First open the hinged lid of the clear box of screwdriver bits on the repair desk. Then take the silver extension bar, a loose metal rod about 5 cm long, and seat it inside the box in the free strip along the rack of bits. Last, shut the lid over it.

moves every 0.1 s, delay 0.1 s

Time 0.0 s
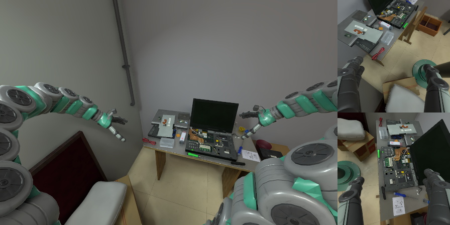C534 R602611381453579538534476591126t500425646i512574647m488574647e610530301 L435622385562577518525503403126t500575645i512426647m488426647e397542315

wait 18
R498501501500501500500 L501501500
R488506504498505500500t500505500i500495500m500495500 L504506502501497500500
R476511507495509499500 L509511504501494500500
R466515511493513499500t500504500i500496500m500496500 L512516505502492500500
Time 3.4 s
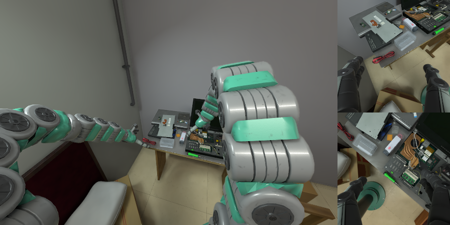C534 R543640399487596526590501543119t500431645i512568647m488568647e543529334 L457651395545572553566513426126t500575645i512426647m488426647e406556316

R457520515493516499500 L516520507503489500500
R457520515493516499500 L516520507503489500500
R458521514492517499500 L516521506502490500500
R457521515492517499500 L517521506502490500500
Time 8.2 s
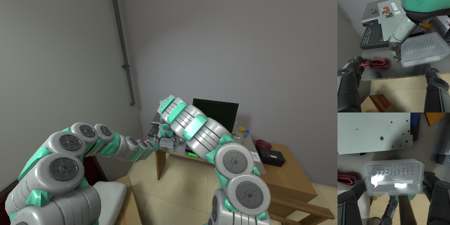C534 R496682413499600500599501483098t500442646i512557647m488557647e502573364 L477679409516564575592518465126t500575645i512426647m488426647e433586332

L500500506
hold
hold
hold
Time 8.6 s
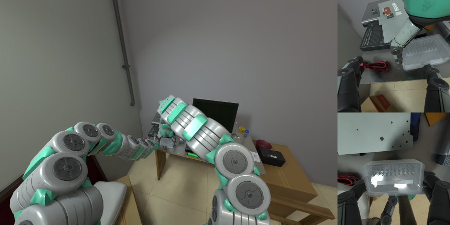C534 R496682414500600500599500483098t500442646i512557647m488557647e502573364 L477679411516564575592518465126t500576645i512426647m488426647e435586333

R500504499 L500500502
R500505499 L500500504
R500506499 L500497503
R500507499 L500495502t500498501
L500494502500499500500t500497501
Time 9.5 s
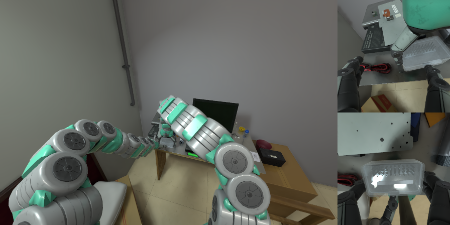C534 R496682414500600500599500483098t500442646i512557647m488557646e502573364 L477677412516565575591520464126t500577644i512426647m488426647e436583333

L500492502t500495502
L499493503t500495502
L499495503t500495502
Lt500494502
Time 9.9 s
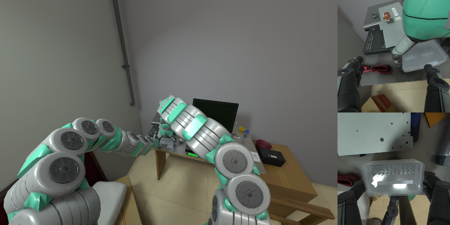C534 R496682414500600500599500483098t500442646i512557647m488557646e502573364 L477674412516565574591519464126t500577645i512426647m488426647e436581332

hold
hold
Rt500531499i500473500m500473500 L498499497502495499500t500495502
Rt500532499i500472500m500472500 L497501492504490498500
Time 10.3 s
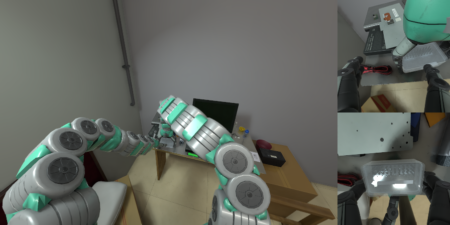C534 R496682414500600500599500483098t500442646i512557647m488557646e502573364 L477674412516565574591518464126t500575645i512426647m488426647e436580332

Rt500533499 L498503487505487497500
L498504483506486497500e505517493
L499506484506485498500t500500501e515515496
L500508486506484497500t500503499e523514500
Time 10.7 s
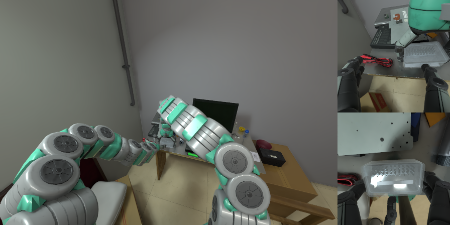C534 R496682414500600500599500483098t500442646i512557647m488557646e502573364 L475675406504558581597516484126t500571647i512426647m488426647e436586329

L503510487507484497500t500504498e529515501
L503510489507484497500e533516502
L502511490507484497500e537516502
L502512490506484497500e539515501
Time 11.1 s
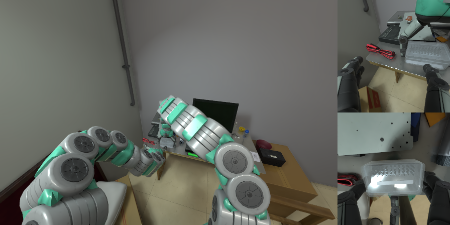C534 R496682414500600500599500483098t500442646i512557647m488557646e502573364 L476678401487550586599511509126t500575645i512426647m488426647e447592329

L502510493506486498500e539512501
L503507497505488498500e536508501
L503504503503493499500e526503502
L502502506e517499503
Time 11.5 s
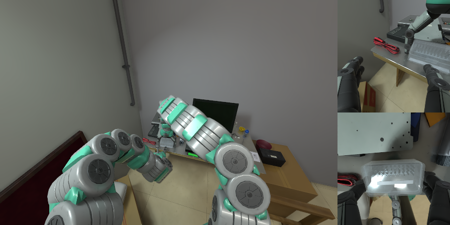C534 R496682414500600500599500483098t500442646i512557647m488557646e502573364 L477682398473544585596506528126t500575645i512426647m488426647e462597330

R500507498 L501501506
R500508498 L501501507
R500508497 L501501506t500501500
hold
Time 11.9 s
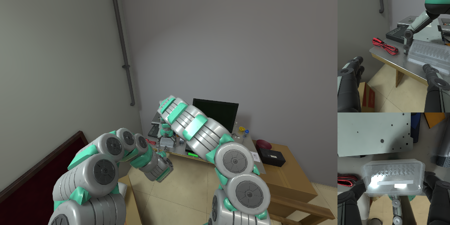C534 R496683415500600501599500483098t500442646i512557647m488557646e502573365 L477682400474544586596506526126t500574646i512426647m488426647e465597330

hold
Lt500503499
hold
L500500505t500504499
L500499505
L500497505t500505498
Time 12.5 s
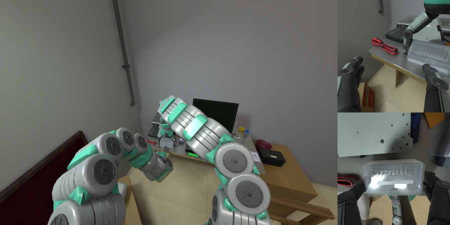C534 R496683415500600501599500483098t500442646i512557647m488557646e502573365 L477682400474544586596506526126t500573646i512426647m488426647e465596330

L500495505
L500495504t500505498
L500495504
L500495504
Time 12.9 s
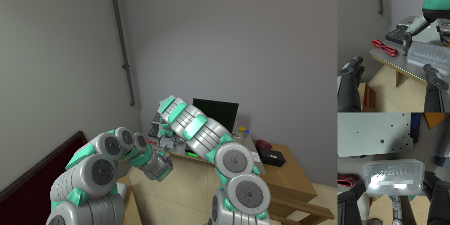C534 R496683415500600501599500483098t500442646i512557647m488557646e502573365 L477680400474544586596507526126t500576646i512426647m488426647e465595330

L500495504
hold
hold
L500495505t500502499
L500494505
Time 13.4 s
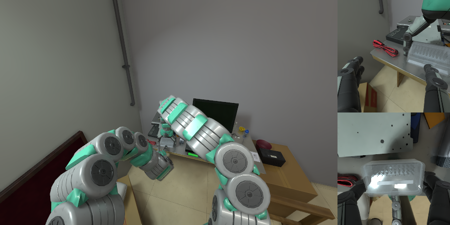C534 R496682415500600501599500483098t500442646i512557647m488557646e502573364 L477680400473544585596509526126t500576645i512426647m488426647e466594330

L499493505t500501499
L499493505
L499492505
L498491505
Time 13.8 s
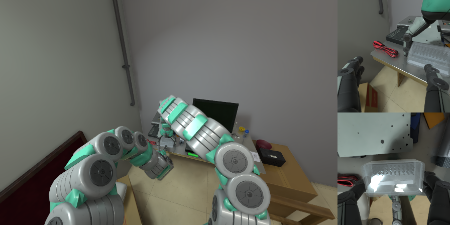C534 R496682415500600501599500483098t500442646i512557647m488557646e502573365 L477679400473545585596510526126t500577645i512426647m488426647e465594330

L498492505t500499500
hold
hold
Lt500498501
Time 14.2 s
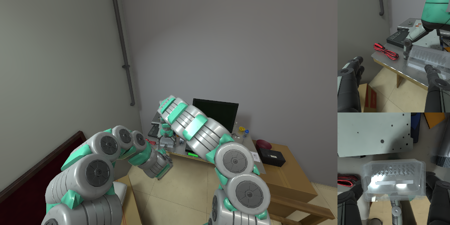C534 R496682415500600501599500483098t500442646i512557647m488557646e502573365 L476677401473544586596508526126t500577644i512426647m488426647e464592330

Lt500497501
hold
Lt500497502
R500505495 L499499499t500497502
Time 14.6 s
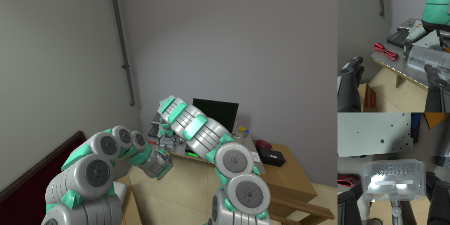C534 R496682414500600501599500483098t500442646i512557647m488557646e502573364 L476677401473544586596507527126t500577644i512426647m488426647e464592330

R500503494 L500499496
R499502493 L500500494t500497502
R499501493 L500500494t500497501
L500500497
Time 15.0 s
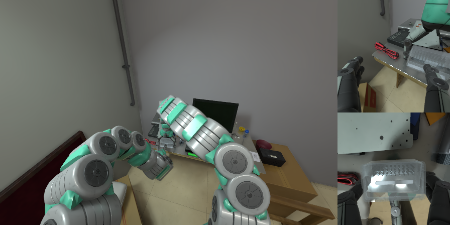C534 R496682413500600500599500483098t500442646i512557647m488557647e501573363 L476677399472544586596507527126t500575646i512426647m488426647e464593329

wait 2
Rt500525500i500479500m500479500
Rt500508501i500493501m500493501 L500500500t500501500
Rt500499500i500501500m500501500
Rt500499500i500501500m500501500
Rt500499500i500502500m500502500
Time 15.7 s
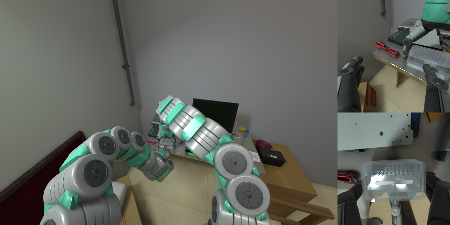C534 R496682412500600500599500483101t500440645i512558647m488558647e500573363 L476677397472544585596507528126t500574646i512426647m488426647e464593329

Rt500499500i500502500m500502500
Rt500495500i500505500m500505500
Rt500490500i500509500m500509500 Lt500500499
Rt500492500
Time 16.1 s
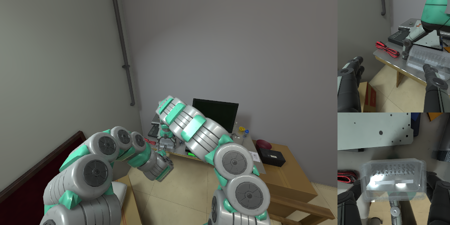C534 R496683412500600500599500483106t500438645i512561647m488561646e500573363 L476677398472544585596506528126t500575646i512426647m488426647e464593329

Rt500496500 Lt500501500
Ri500501500 Lt500501500
hold
R500498500
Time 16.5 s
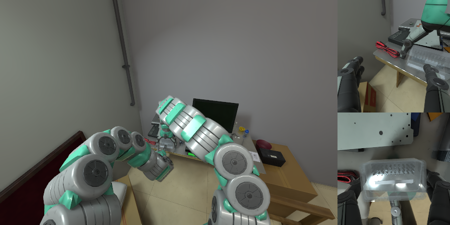C534 R496683412500600500599500483122t500430645i512569646m488569646e500573363 L476677398472544585596506528126t500575646i512426647m488426647e464593329

R500491500
R500483500
R500476500
R501471500500498500500
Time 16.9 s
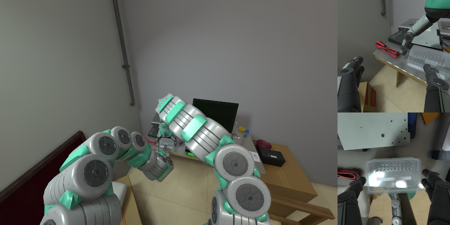C534 R496677412500600500599500483122t500430645i512569646m488569646e500570362 L476677398472544585596506528126t500575646i512426647m488426647e464593329

R505466502500493499500
R509463504501488498500
R512464506502484497500e506483491 L500498502
R514467506501482497500e507485492 L500496503499501500500
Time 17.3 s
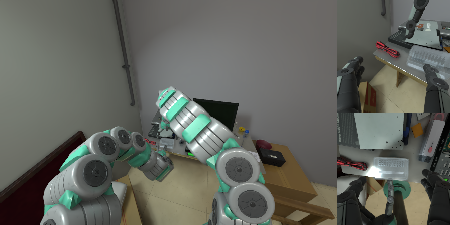C534 R499662413502600502600498496122t500430645i512569646m488569646e502561358 L476677398472544585596506528126t500575646i512426647m488426647e464593329

R518469507501482497500 L500494505499502501500
R522470510501483497500 L500493506498504501500
R530472512501483497500 L500493507498506501500
R536473515501482497500 L499492508498507502500
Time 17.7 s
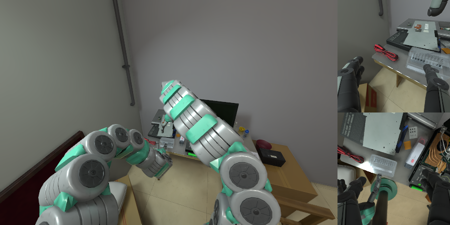C534 R507648417505600505597494523122t500430645i512569646m488569646e506553355 L477674400475545586597508524126t500575645i512426647m488426647e462590329

R540473517502482497500 L498491509497508503500
R541474517502482497500 L499490511496509503500
R542474517502483497500 L499488514496511503500
R543474517502483497500 L500487515495513503500
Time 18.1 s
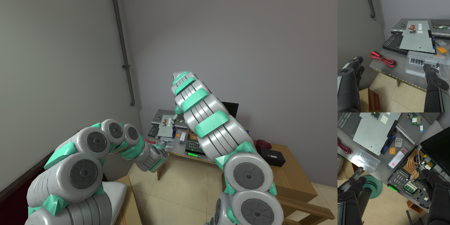C534 R525636424508599510587489549122t500430645i512569646m488569646e517546357 L476670405484548586599513511126t500575645i512426647m488426647e458583329

R542474517501482497500 L501485518495514504500
R542474518502482497500 L501485520495515504500
R542473517502482497500 L501486522494516504500
R542473516502483497500 L502486524494516505500
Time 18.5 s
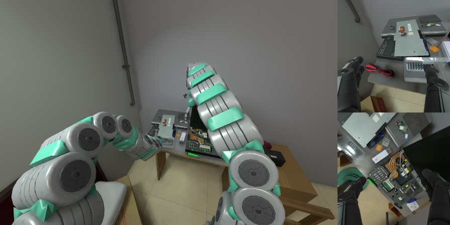C534 R544624432508599514570484570122t500430645i512569646m488569646e531541361 L477664413499554584597519488126t500575645i512426647m488426647e454574330

R542474517502483497500e536497506 L504488525494516505500
R541474519502483497500e539501508 L505491525494516504500
R538481524501483497500 L505492526494516504500
R534487530502484498500 L504495525494515504500
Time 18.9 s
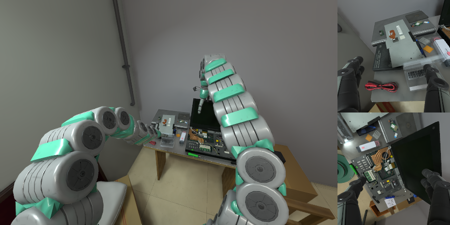C534 R562613440508598519548480585122t500430645i512569646m488569646e548539364 L479660423514562577590524464126t500575645i512426647m488426647e451567334

R525496534502488499500e533518527 L504498520496511503500
R516506536501492499500e520523532 L503499515498506501500
R509512534501494499500e511527532 L502499509499503500500
R507511527501496499500e506526526
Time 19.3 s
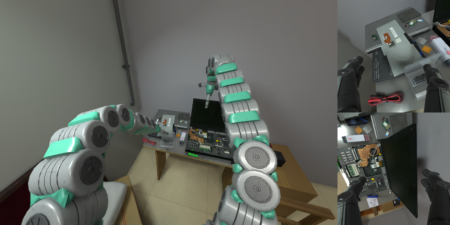C534 R572612455507597521533478592122t500430645i512569646m488569646e563547375 L481659431522567571583525450126t500575645i512426647m488426647e450567340

R505508523501497499500e503525523
R505508522501497499500e501529523
R504516516501497499500e500521515 L499498494
R502523508e496502502 L498496484
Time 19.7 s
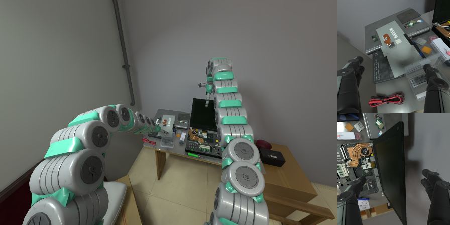C534 R575616465507597523528476593122t500430645i512569646m488569646e566560387 L481659431523567571583525449126t500575645i512426647m488426647e450567340

R499526500500499499500 L497494479
R497525494 L496495478
R498521493501500500500 L497498484
R498517494
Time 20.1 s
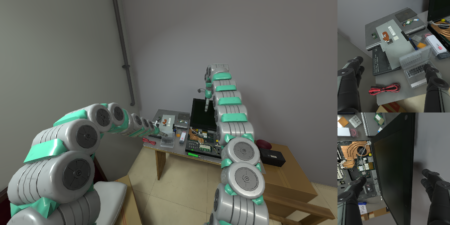C534 R575627465507597523526476594122t500430645i512569646m488569646e564560387 L480656422523567571583525450126t500575645i512426647m488426647e447563335

R499510496
L500500500
R500500499
hold
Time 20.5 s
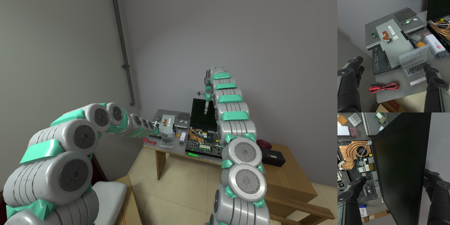C534 R574631464507597523526476593122t500430645i512569646m488569646e563558385 L480656422523567571583525450126t500575645i512426647m488426647e446563334

hold
R499499497 L493496497
R498497492 L485491495
R496495485 L476488495499502500500
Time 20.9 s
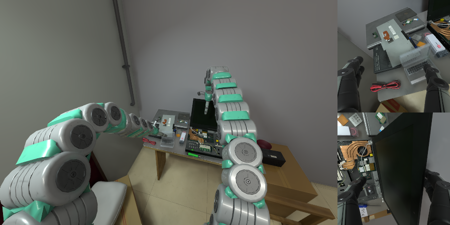C534 R574630463507597523526476593122t500430645i512569646m488569646e562557384 L478655421523567571583525450126t500575645i512426647m488426647e445562334

R494493479501500500500 L470488497498506499500
R492491475 L466491503496510497500
R492491472501500500500i500498501m500497501 L466494509494514496500
R491493470502500499500 L464496512494515496500
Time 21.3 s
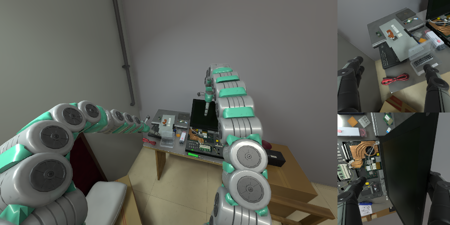C534 R572627453507597525527475593124t500430645i512571646m488572645e559548376 L465650421532569565577521440126t500575645i512426647m488426647e428561331

R491495468502500499500i500496501m500495501 L464499511494515496500e468520508
R490496468i500495502m500495502 L465498511495515496500e481516515
R490498468501500500500m500495502 L466495512495515496500e488514522
R491500469502500499500i500496502m500495502 L470496512496514496500e493515526
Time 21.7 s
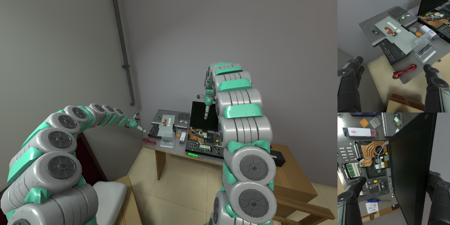C534 R568625440508596528526471592123t500430645i512570646m488570646e552538363 L450649426550571549562510422126t500575645i512426647m488426647e414568334

R492502473i500496501 L475496510496512497500e493516526
R492503474501500500500i500496501 L476497509496511497500e493520526
R492505472501500500500 L479499508497510497500e493525525
R490508467501500499500 L482499507497508497500e491525522
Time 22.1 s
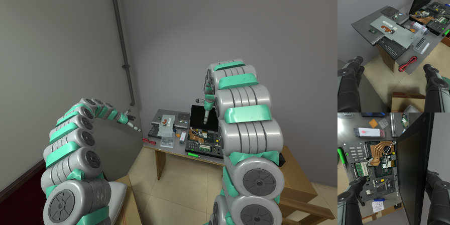C534 R565626428509595531526468591121t500430645i512568647m488568647e547532352 L438647429561571534547503412126t500575645i512426647m488426647e410575346

R490510467502500499500 L491499504498505498500
R491512467502500500500
R491514469501500500500
R491516470501500499500
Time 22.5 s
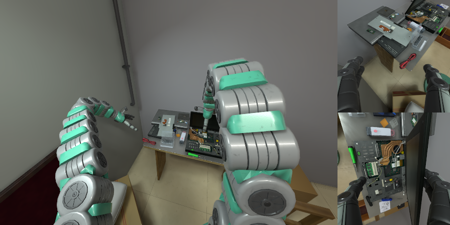C534 R560631413509593534526464590121t500430645i512568647m488568647e542529340 L435647431565571529541500409126t500575645i512426647m488426647e408583352

R492515474
R493516476500500500500i500498500m500497501
R495510482i500499500
R496502487
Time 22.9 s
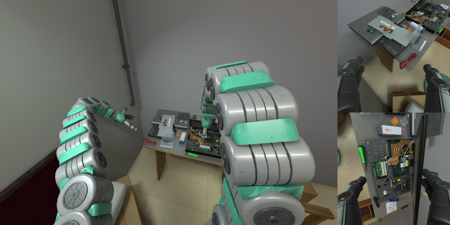C534 R557638402510593536526463589120t500430645i512567647m488568647e539529333 L435647431565571529541500409126t500575645i512426647m488426647e408583352

R499484497m500498501
R501470504
R501469505i500501500m500501500
R501475504m500502499
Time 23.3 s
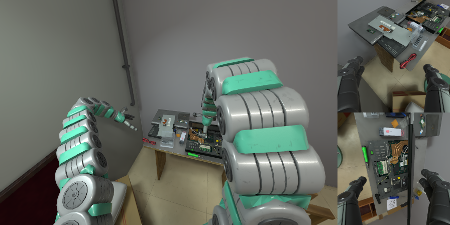C534 R557630401510593536526463589119t500430645i512567647m488566648e538526328 L435647431564571529541500409126t500575645i512426647m488426647e408583352

R501486502
Rm500502499
hold
R500500501
hold
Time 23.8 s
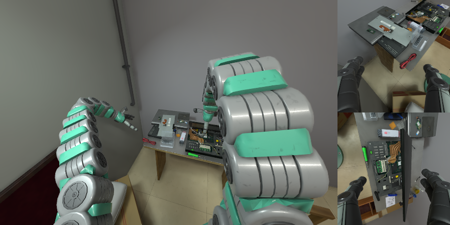C534 R557625402510593535526463589121t500430645i512568647m488568647e538523326 L435647431564571529541500409126t500575645i512426647m488426647e408583352

hold
R502491509500497500500t500506500i500495500m500495500
R503482520499493499500t500512500i500489500m500489500
R503480531497489499500t500512500i500488500m500488500
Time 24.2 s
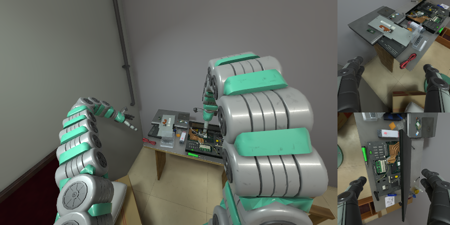C534 R557623404510593536524463590118t500432646i512567647m488567647e539523327 L435647431564571529541500409126t500575645i512426647m488426647e408583352

R503483539496486499500t500508500i500489500m500489500
R503498543496484499500t500505500i500489500m500488500
R502514545496483499500t500504500i500489500m500488500
R500523545496483499500t500505500i500489496m500488496
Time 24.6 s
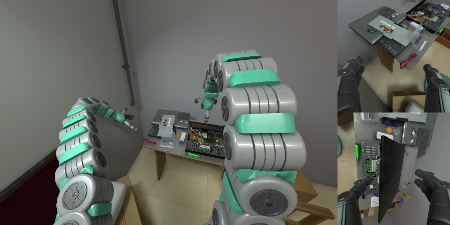C534 R558617420504595532505468595092t500444646i512553647m488553647e546524341 L435647431564571529541500409126t500575645i512426647m488426647e408582352

R500524545497483499500t500507500i500488491m500488490
R499526544497482499500t500509500i500487486m500487485
R499528542497482499500t500509496i500488488m500489488
R499531537496482498500t500509492i500490492m500490493
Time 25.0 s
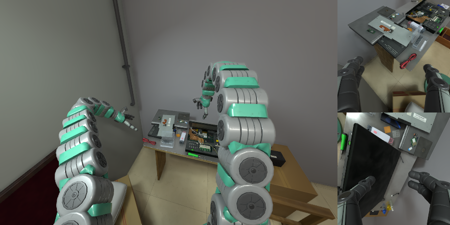C534 R558627439498597525479475595067t500451646i512536638m488535638e553537363 L435647431564571529541500409126t500575645i512426647m488426647e408582352

R498533535497482498500t500509489i500490497m500490498
R498535531497483499500t500512487i500490499m500489499
R498537528497483499500t500510491i500489500m500489500
R497537524496483499500t500508495i500495500m500495500
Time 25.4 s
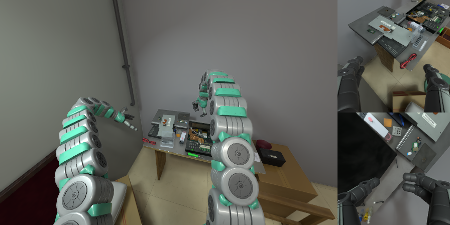C534 R558641454495598518454482587041t500465634i512524631m488523631e556554381 L435647431564571529541500409126t500575645i512426647m488426647e408582352

R498534523497484499500t500506499i500495500m500496500
R499533521498486499500t500505500
R498534519498488499500t500507500
R499534515498491499500t500507500
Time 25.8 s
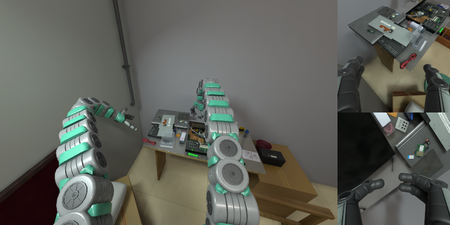C534 R557657464493599510434488574026t500474630i512517631m488516631e557575395 L435647431564571529541500409126t500575645i512426647m488426647e408582352

R500532507499495500500t500506500
R500529502t500505500
R500522501t500502499i500498499m500498499
R499515500t500501500i500500499m500499500
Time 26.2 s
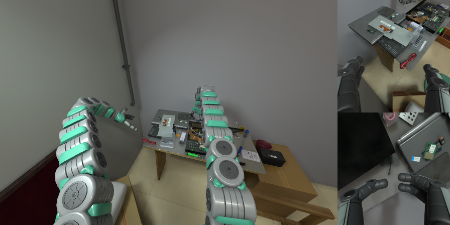C534 R557671468492599507428489569017t500481630i512516631m488516631e557590401 L435647431564571529541500409126t500575645i512426647m488426647e408582352

R500507499t500501500i500501500m500500501
Ri500501500m500501500
hold
hold
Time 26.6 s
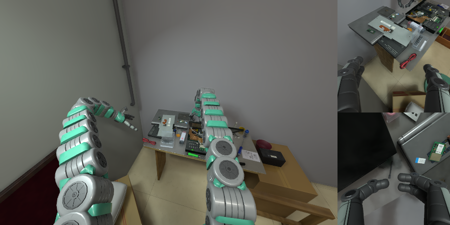C534 R557675468492599507428489569016t500483630i512516630m488515631e557591401 L435647431564571529541500409126t500575645i512426647m488426647e408583352

hold
R500505501499499500500
R500510501499497500500
R501515500499496499500
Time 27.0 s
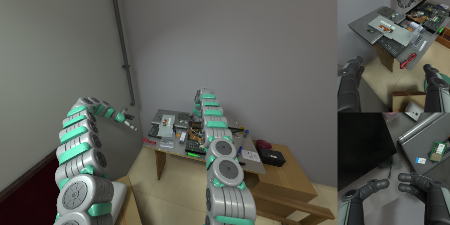C534 R557676468492599507427490568016t500483630i512516630m488516630e557592402 L435647431564571529541500409126t500575645i512426647m488426647e408583352

R501517500498496499500
R501517500
R500514499500499500500
R499512499500499500500
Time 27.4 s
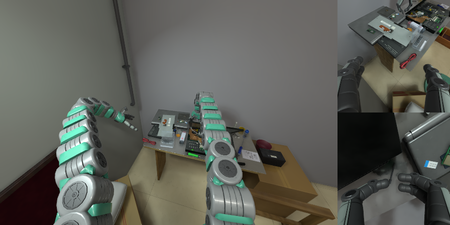C534 R557683468493600504424492565016t500483630i512516630m488516630e558599404 L435647431564571529541500409126t500575645i512426647m488426647e408582352

R499510499
R500508500
R500505500
R500503500
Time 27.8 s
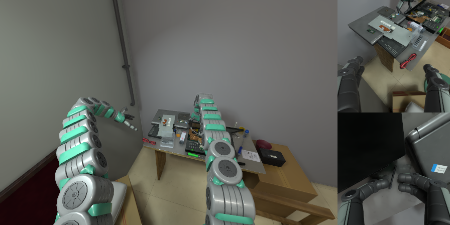C534 R557687468493600504424492564016t500483630i512516630m488516630e557601404 L435647431564571529541500409126t500575645i512426647m488426647e408583352

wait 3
R500501500
R500502500
hold
hold
